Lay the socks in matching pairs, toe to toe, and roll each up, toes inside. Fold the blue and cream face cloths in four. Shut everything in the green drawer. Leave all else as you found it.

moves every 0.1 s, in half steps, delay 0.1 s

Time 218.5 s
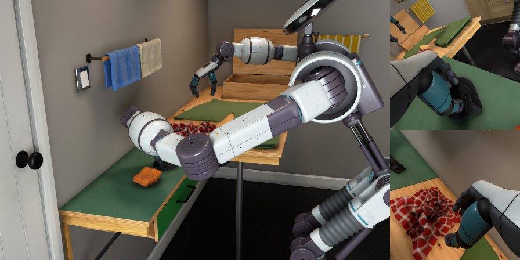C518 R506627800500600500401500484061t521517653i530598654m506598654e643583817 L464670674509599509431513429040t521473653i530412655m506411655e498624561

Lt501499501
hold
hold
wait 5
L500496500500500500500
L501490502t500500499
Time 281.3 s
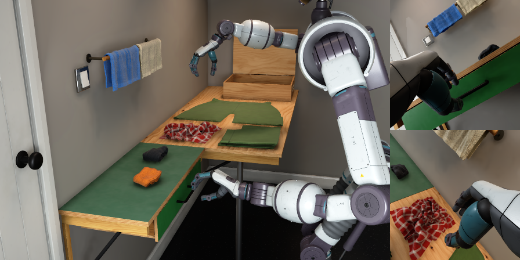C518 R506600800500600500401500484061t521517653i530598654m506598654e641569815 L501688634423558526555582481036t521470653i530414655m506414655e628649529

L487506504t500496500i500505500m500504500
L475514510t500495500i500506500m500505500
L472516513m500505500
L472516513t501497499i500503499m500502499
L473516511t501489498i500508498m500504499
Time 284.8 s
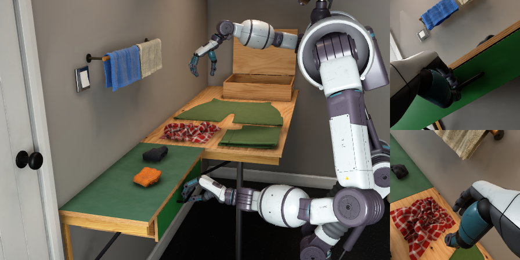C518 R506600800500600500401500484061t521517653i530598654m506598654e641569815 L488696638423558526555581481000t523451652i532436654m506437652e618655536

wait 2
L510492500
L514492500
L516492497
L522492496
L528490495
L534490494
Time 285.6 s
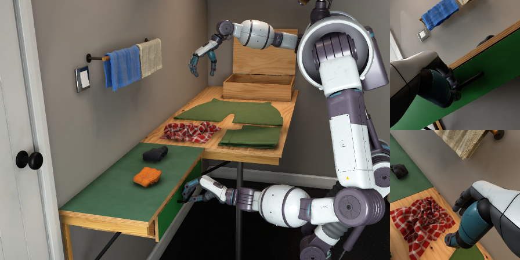C518 R506600800500600500401500484061t521517653i530598654m506598654e641569815 L489696638423558526555581482000t523451652i532434655m506435653e618654535

L541490493
L545490490
L543490491
L537490492
L535492492
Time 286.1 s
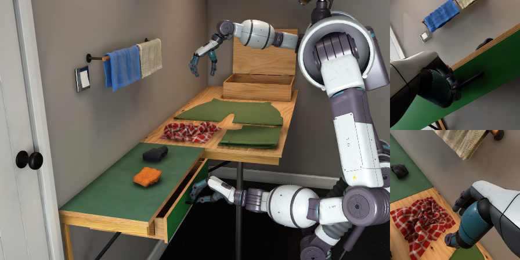C518 R506600799500600500401500484061t521517653i530598654m506598654e642569815 L498696635423558526555581482000t523451652i532435654m506437652e624652531

L535492492
L537490492
L537490492
L537490492
L537492492
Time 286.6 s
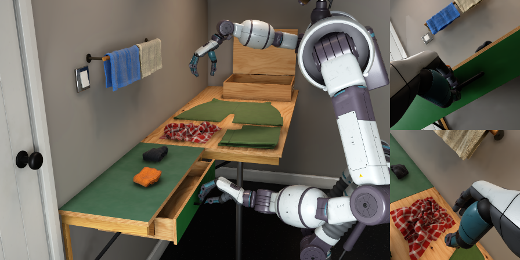C518 R506600800500600500401500484061t521517653i530598654m506598654e641569815 L506696633423558526555581482000t523451652i532435654m506437652e628648527

L537492492
L537490492
L537490492
L537492492
L537492492
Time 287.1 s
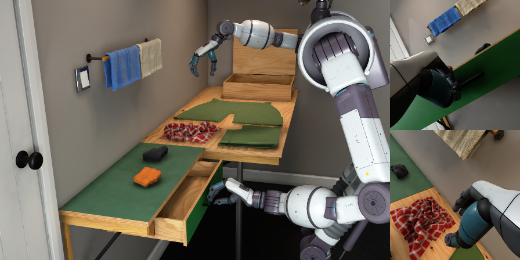C518 R506600800500600500401500484061t521517653i530598654m506598654e641569815 L514696631423558526555581482000t523451652i532435654m506437652e632645524

L537490492
L537492492
L535492494
L534490494
L526490496
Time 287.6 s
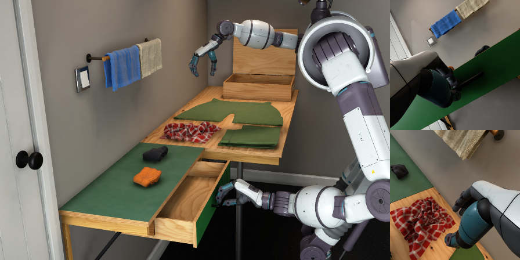C518 R506600800500600500401500484061t521517653i530598654m506598654e641569815 L523696628423558526555581482000t523451652i532435654m506437652e636641520

hold
L506492501
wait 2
L508490501
L512490500
L516490497
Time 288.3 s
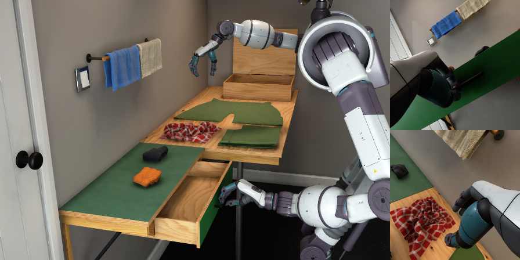C518 R506600800500600500401500484061t521517653i530598654m506598654e641569815 L524696628423558526555581482000t523451652i532436654m506437652e637640520

L518490497
L518490497
L516490497
L516490497
L518490497
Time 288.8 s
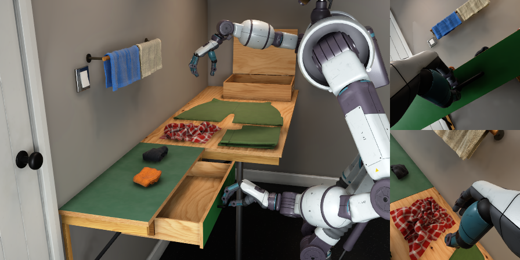C518 R506600800500600500401500484061t521517653i530598654m506598654e641569815 L528696627423558526555581482000t523451652i532436654m506437652e638638518

L518490497
L516490497
L516490497
L516490497
L518492497
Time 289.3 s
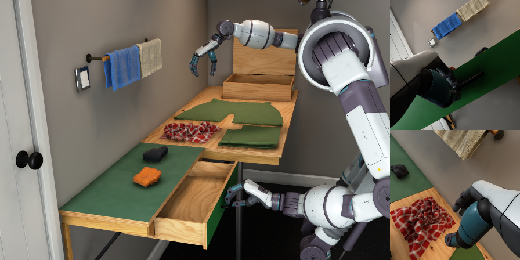C518 R506600800500600500401500484061t521517653i530598654m506598654e641569815 L530696626423558526555581482000t523451652i532436654m506437652e639637517

L518492497
L518490497
L516490497
L516492499
L516492499
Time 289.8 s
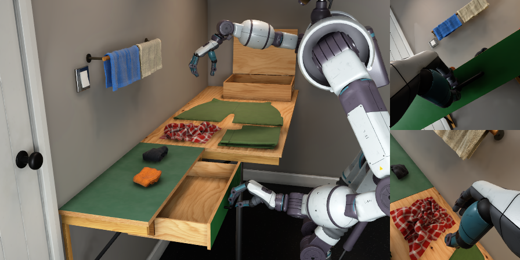C518 R506600800500600500401500484061t521517653i530598654m506598654e641569815 L534696625423558526555581482000t523451652i532436654m506437652e640636516

L518490497
L518490497
L516490497
L516490497
L518492497
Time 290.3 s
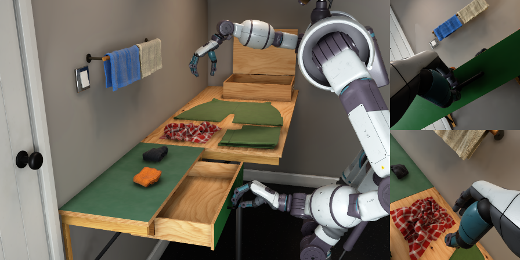C518 R506600800500600500401500484061t521517653i530598654m506598654e641569815 L537696624423558526555581482000t523451652i532436654m506437652e642634515

L518492497
L516490497
L516490499
L516492499
L518492497
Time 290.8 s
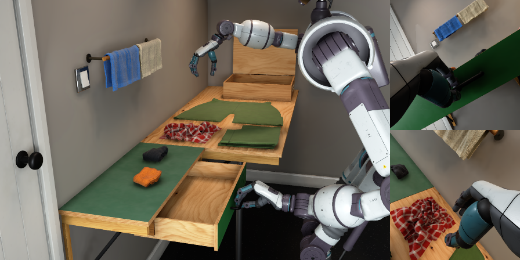C518 R506600800500600500401500484061t521517653i530598654m506598654e641569815 L539696624423558526555581482000t523451652i532436654m506437652e642633514

L518490497
L516490497
L512492500
hold
L506490501
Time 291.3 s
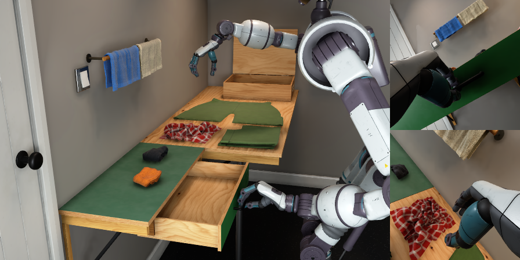C518 R506600800500600500401500484061t521517653i530598654m506598654e641569815 L542696623423558526555581482000t523451652i532436654m506437652e643632513

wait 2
Lt503475490i497516493m500504498
L506490501t501490497i499506498m500501499
L506488501t500501500i501500500m500499500
L506488501i502500500
L508490501t501499499i501499499
Lt501497499m500500499
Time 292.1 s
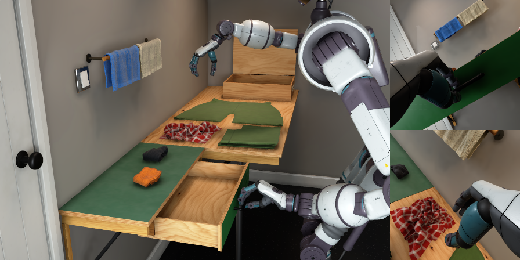C518 R506600800500600500401500484061t521517653i530598654m506598654e641569815 L543695623423558526555582482000t522456653i532434655m506435653e644631513

L504494499t501498498i500498499m500498499
L504494499t500502499i500492500m500493500
Lt500507499i499487500m500487501
Lt499509499i498486500m500485501
Lt499509499i498492500m500491501
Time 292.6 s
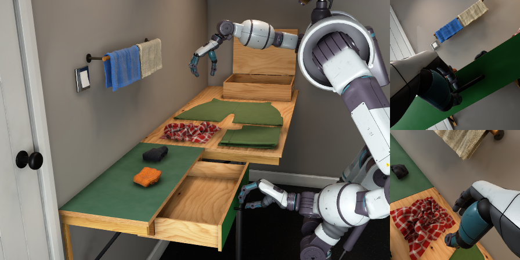C518 R506600800500600500401500484061t521517653i530598654m506598654e641569815 L544694623423558526555582481017t522462653i532423654m506425653e644631512

L500500500t500504501i499498501
L502498500t500502501i499498501m500497501
L515494493t500504501i500495501m500494501
L528486487t500507500i500491500m500491500e516478487
L528468485500500498500t500510500i500489500m500489500e519468481
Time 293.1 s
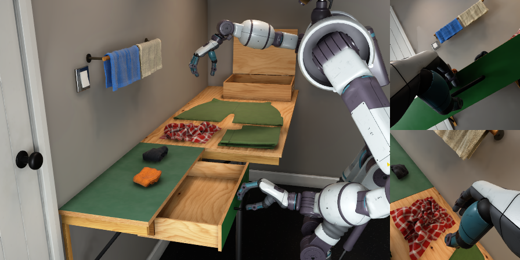C518 R506600800500600500401500484061t521517653i530598654m506598654e641569815 L545693622423558526555581481032t521469653i530416655m506416654e645630512

L516448487499500496500t500511500i500489500m500489500e516462473
L502428486499500494500i500492500e511456468
L487416484497500492500e508452466
L477424484496500490500
L469440485496500489500
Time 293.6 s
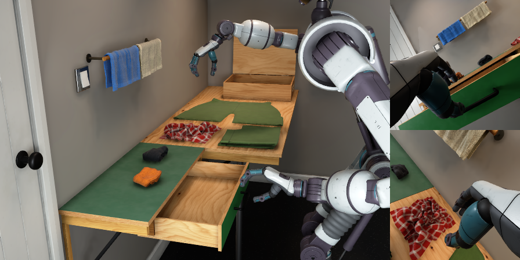C518 R506600800500600500401500484061t521517653i530598654m506598654e642569815 L547676618427563525560578480059t521482653i530402655m506402654e649616502

L456452489496500489500
L440458496496500490500
L425464501496500490500e455518498
L412470505496498489500e426528494
L398478509496498489500e398534495
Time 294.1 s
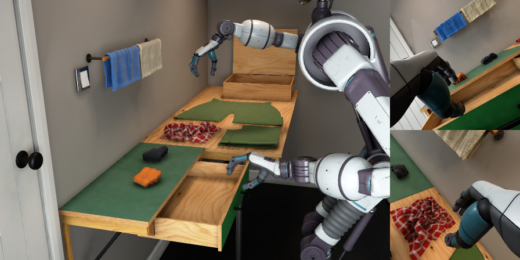C518 R506600800500600500401500484061t521517653i530598654m506598654e641569815 L534665616433571523567571477059t521482653i530402655m506402654e643616500

L396486512496500489500e388530497
L434492507e427516498
L480496501e475504498
Le500500500
hold
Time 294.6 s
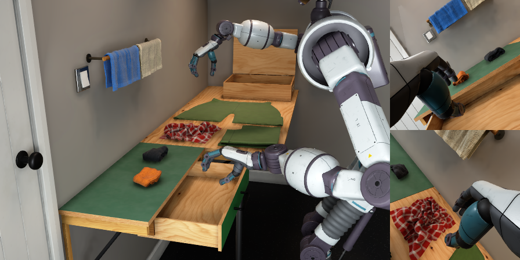C518 R506600800500600500401500484061t521517653i530598654m506598654e641569815 L515663618439576521572564475059t521482653i530402655m506402654e622622499

hold
L498504500500500498500
L478498504499500494500t500503500i500498500m500497500
L447486509495500485500t500506500i500494500m500494500
L423478511492498479500t500509500i500491500m500491500e395514506
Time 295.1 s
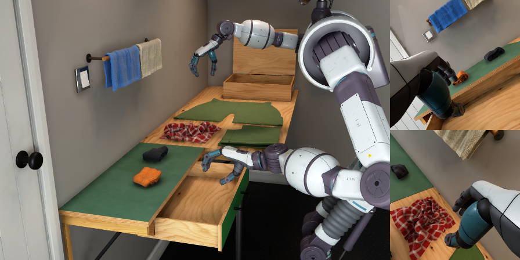C518 R506600800500600500401500484061t521517653i530598654m506598654e641569815 L514662618440577521573563475060t521482653i530402655m506402654e620622499

L413478515492498475500t500511500i500489500m500489500e402528523
L414482517491500473500t500512500i500489500m500489500e409536536
L414480519492500475500t500511500i500490500m500490500e412540545
L416484520494500475500m500493500e414546557
L417488522494500475500e404534557
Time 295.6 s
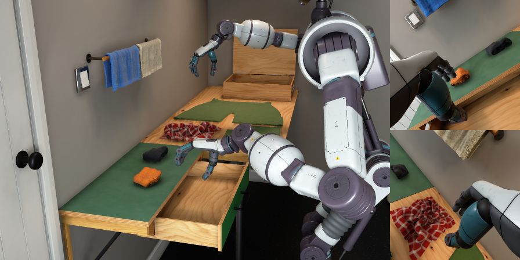C518 R506600800500600500401500484061t521517653i530598654m506598654e641569815 L490658623461591513586541471094t521499653i530385655m506385655e589632509

L415492523492500475500
L415494523492500477500
L417498524494500477500
L417498526494498477500
L417496526492498477500
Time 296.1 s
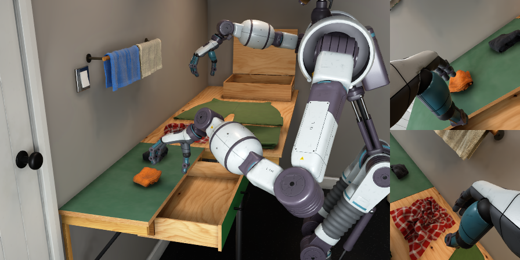C518 R506600800500600500401500484061t521517653i530598654m506598654e641569815 L467657629483598506593518468098t521502653i530383655m506383655e560635525

L422498528492500479500
L431498526495500483500
L450498519496500487500
L469498511497500492500
L489498504
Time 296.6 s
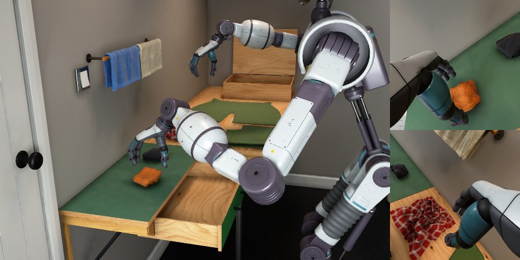C518 R506600800500600500401500484061t521517653i530598654m506598654e641569815 L451657635500600500595500468098t521502653i530383655m506383655e544634538

hold
hold
L500500500
L498508500
L498524500
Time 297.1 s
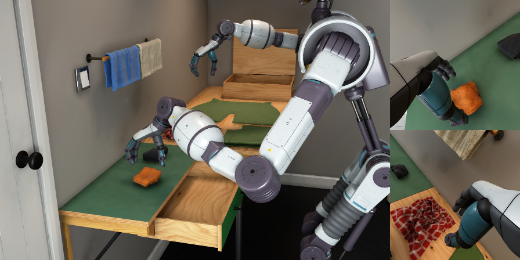C518 R506600800500600500401500484061t521517653i530598654m506598654e641569815 L450656635501600500595499468098t521502653i530383655m506383655e542634540

L500538500
L500542502
L500540500e511506496
L500538500
L500534500
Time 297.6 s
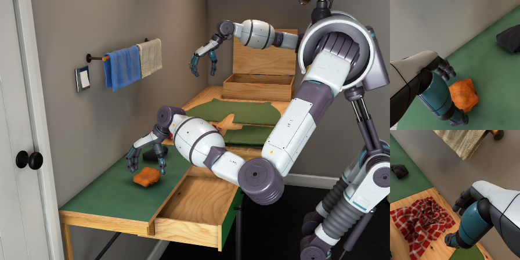C518 R506600800500600500401500484061t521517653i530598654m506598654e642569815 L449665635501600500595499468098t521502653i530383655m506383655e545636540

L502532502
L500524500
L500516500
L500508500
L500504500
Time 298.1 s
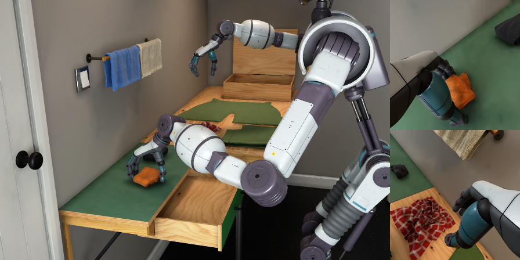C518 R506600800500600500401500484061t521517653i530598654m506598654e642569815 L449673635501600500595499468098t521502653i530383655m506383655e547638540

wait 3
Lt500498500m500501500
Lt500495500i500503500m500505500
Lt500492500i500507500m500508500
Lt500490500i500510500m500510500
Lt500489500i500510500m500511500
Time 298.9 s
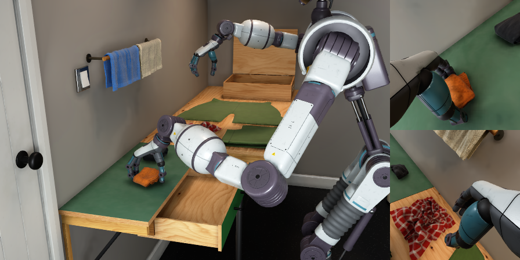C518 R506600800500600500401500484061t521517653i530598654m506598654e641569815 L449673635501600500595499468087t521496653i530388655m506389655e548638540

Lt500489500i500510500m500511500
Lt500490500i500511500m500512500
Lt500490500i500511500m500511500
Lt500491500i500511500m500511500
Lt500491500i500511500m500511500
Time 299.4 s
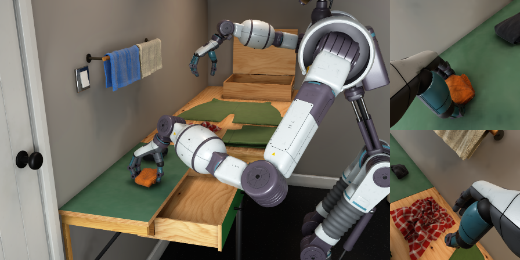C518 R506600800500600500401500484061t521517653i530598654m506598654e641569815 L449673635501600500595499468058t521482653i530403655m506404655e547638540

Lt500491500i500506500m500505500
Lt500491500i500506500m500506500
Lt501497499i500506499m500503499
Lt502484496i499515497m500509498
Lt503472491i499523493m500513496
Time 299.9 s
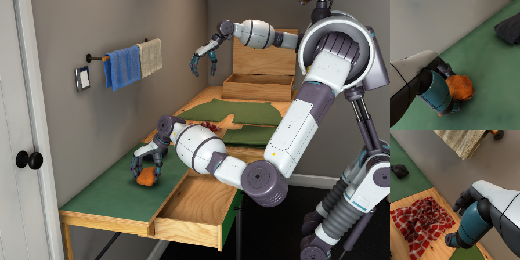C518 R506600800500600500401500484061t521517653i530598654m506598654e641569815 L449673635501600500595499468033t522470653i530416655m506416654e547638540

Lt502472492
Lt501484495i500512496m500507498
Lt501491498i500508498m500503500
Lt500497500i500505500m500501501
Lt500500501i500504500
Lt499501501i500504500m500501501
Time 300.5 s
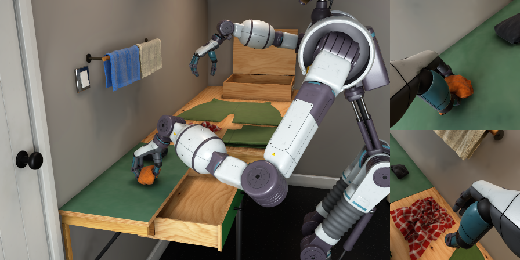C518 R506600800500600500401500484061t521517653i530598654m506598654e641569815 L449673635501600500595499468013t522459651i529425654m506425653e548638540

Lt499500501i500503500
Lt499500500i500502500
hold
Lm500501500
Lt500499500
Lt500500501
Li500501500
hold
Li500502500m500501500
hold
hold
Lt500498499m500502500
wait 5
L500498500
L500494500
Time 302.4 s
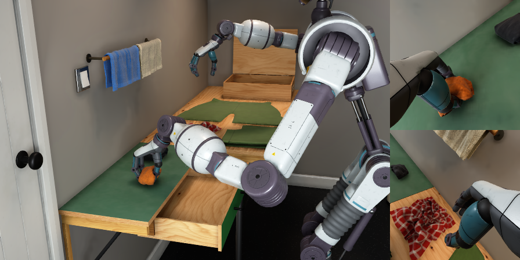C518 R506600800500600500401500484061t521517653i530598654m506598654e641569815 L449673635501600500595499468017t521464653i530426655m506427654e547638540

L500488500
L500482500
L502478500
L504478499
L506478497
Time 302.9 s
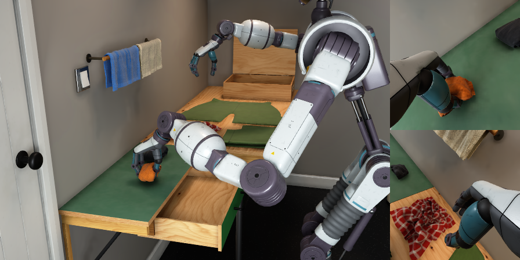C518 R506600800500600500401500484061t521517653i530598654m506598654e641569815 L450669635500600500595499468017t521464653i530426655m506428654e547637540

L507478495
L510478490
L516482485
L521486478
L524490474
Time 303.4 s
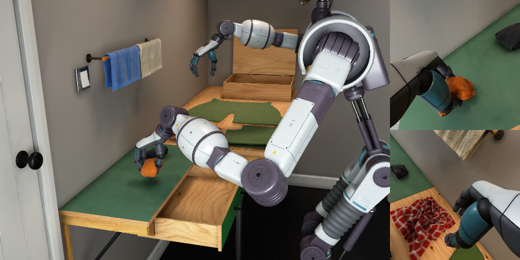C518 R506600800500600500401500484061t521517653i530598654m506598654e642569815 L453663632500600500595500468017t521464653i530426655m506428654e548635535

L515494483
L505498495
hold
hold
L500500500
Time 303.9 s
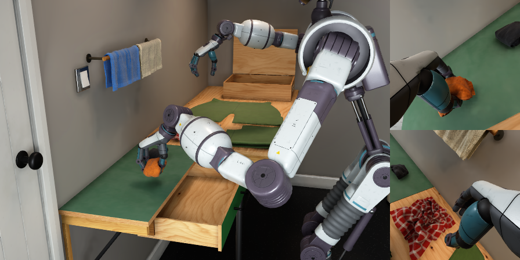C518 R506600800500600500401500484061t521517653i530598654m506598654e642569815 L455662630501600500595499468017t521464653i530426655m506428654e549634533

hold
L502500498
L507498493
L516498485
L526496473
L534494464
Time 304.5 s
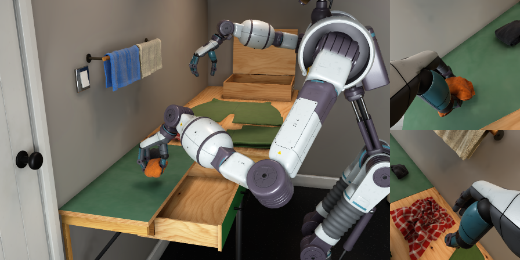C518 R506600800500600500401500484061t521517653i530598654m506598654e641569815 L457662628501600500595499468017t521464653i530426655m506428654e551634531

L539496457e533476446
L541496454
L539496457
L542500458
L541500456
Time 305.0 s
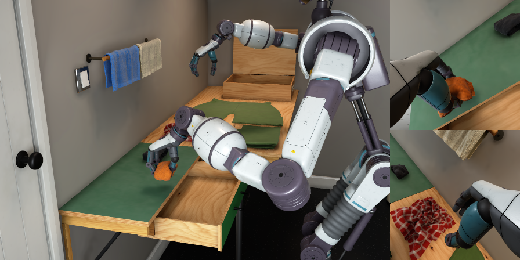C518 R506600800500600500401500484061t521517653i530598654m506598654e642569815 L469661616500600500595500468017t521464653i530426655m506428654e562626515

L541500456
L542500458
L543502456
L545508454
L548512451
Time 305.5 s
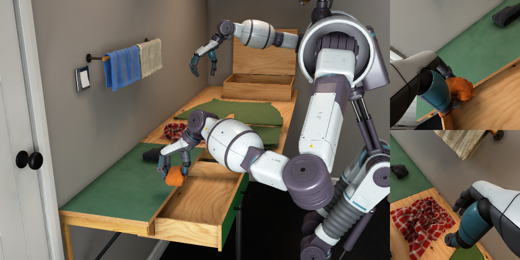C518 R506600800500600500401500484061t521517653i530598654m506598654e642569815 L479661605500600500595500468017t521464653i530426655m506428654e572619503

L547518453
L542522458
L531526468
L521530478
L512542488
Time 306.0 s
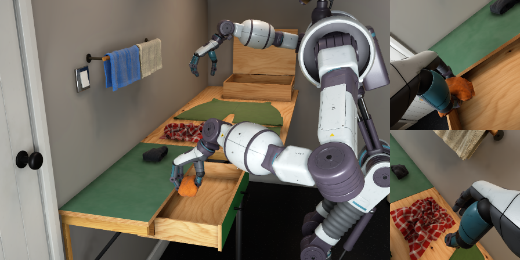C518 R506600800500600500401500484061t521517653i530598654m506598654e642569815 L491667593501600500595499468017t521464653i530426655m506428654e585606491

L507554493
L503564495e516524509
L502566498
L502562500
L502558500
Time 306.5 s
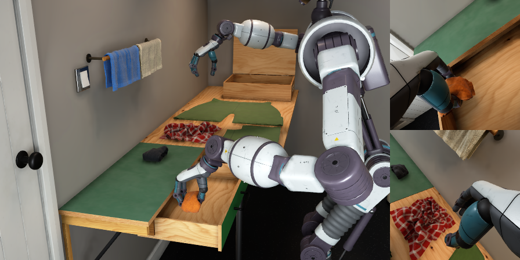C518 R506600800500600500401500484061t521517653i530598654m506598654e641569815 L493683591501600500595499468017t521464653i530426655m506428654e590613494

L500548500
L500538500
L500528500
L500518500
L500508498
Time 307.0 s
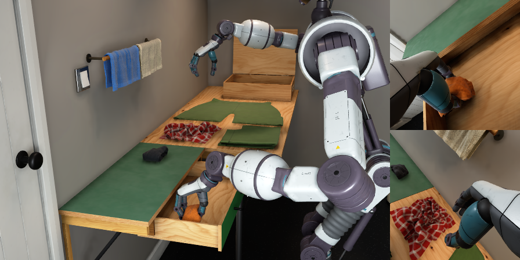C518 R506600800500600500401500484061t521517653i530598654m506598654e641569815 L493694591501600500595499468017t521464653i530426655m506428654e592619497

L500502500
hold
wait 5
L500504500
L500508500
L500508500
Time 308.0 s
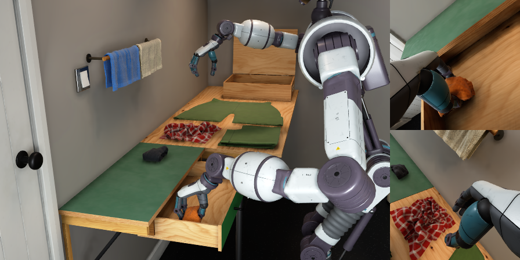C518 R506600800500600500401500484061t521517653i530598654m506598654e641569815 L493695591501600500595499469017t521464653i530426655m506428654e593619498

L500508500
L500510500
L500510500
L500508500
L500508498
